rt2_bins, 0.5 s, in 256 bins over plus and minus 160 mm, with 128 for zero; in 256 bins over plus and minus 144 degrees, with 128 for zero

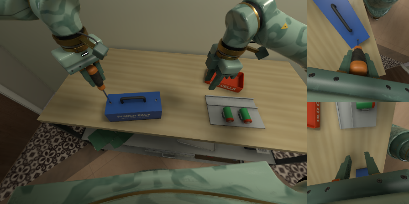R 421 -244 191, 0 0 -100, -100 1 0, 34. L 430 154 235, 1 0 -100, -66 75 0, 28. Base. Camera 142 -7 522, 54 -5 -84, -9 -100 0

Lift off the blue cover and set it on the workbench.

0 128 128 128 128 128 128 176 126 128 128 128 128 184 255 128 128 128
